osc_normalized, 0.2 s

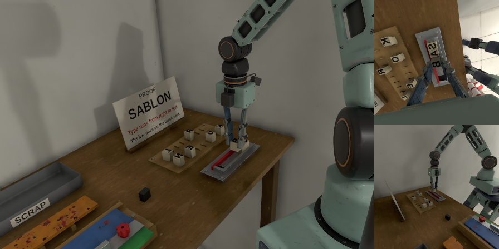R 487 -60 913, 0 0 -100, -91 -41 0, 27. Base. Camera -201 408 1400, 81 -37 -46, -45 -89 -7

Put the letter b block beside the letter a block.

[-0.003, 0.000, -0.021, 0.001, 0.004, 0.006, 1.00, 0.000, 0.000, 0.000]
